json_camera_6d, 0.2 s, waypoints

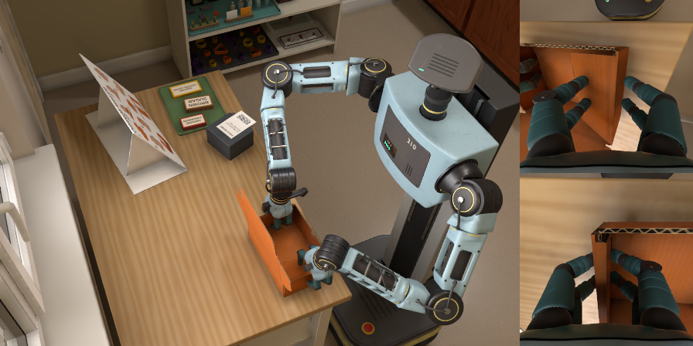R 50 145 1761, -5 57 82, 44 75 -50, 3, tips 18 -9 130, 19 10 130, -19 10 130, -19 -9 130. L 144 271 1610, -16 35 92, 41 87 -27, 47, tips 18 31 131, 19 -32 131, -19 -31 131, -19 31 131. Base. Camera 1477, 1 -63 -77
{"right": {"position": [0.050, 0.145, 1.761], "rotation": [0.899, -0.331, 0.288, 0.436, 0.751, -0.496], "gripper": 0.003, "thumb": [0.018, -0.009, 0.130], "index": [0.019, 0.010, 0.130], "middle": [-0.019, 0.010, 0.130], "ring": [-0.019, -0.009, 0.130]}, "left": {"position": [0.144, 0.271, 1.610], "rotation": [0.899, -0.335, 0.281, 0.409, 0.873, -0.265], "gripper": 0.047, "thumb": [0.018, 0.031, 0.131], "index": [0.019, -0.032, 0.131], "middle": [-0.019, -0.031, 0.131], "ring": [-0.019, 0.031, 0.131]}, "base": [0.000, 0.000, 0.000]}

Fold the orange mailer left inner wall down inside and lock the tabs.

{"right": {"position": [0.050, 0.146, 1.763], "rotation": [0.899, -0.332, 0.287, 0.436, 0.753, -0.493], "gripper": 0.000, "thumb": [0.018, 0.015, 0.115], "index": [0.019, -0.020, 0.112], "middle": [-0.019, -0.018, 0.114], "ring": [-0.019, 0.024, 0.107]}, "left": {"position": [0.142, 0.279, 1.622], "rotation": [0.899, -0.335, 0.283, 0.432, 0.788, -0.439], "gripper": 0.047, "thumb": [0.018, 0.031, 0.131], "index": [0.019, -0.031, 0.131], "middle": [-0.019, -0.032, 0.131], "ring": [-0.019, 0.031, 0.131]}, "base": [0.000, 0.001, 0.001]}
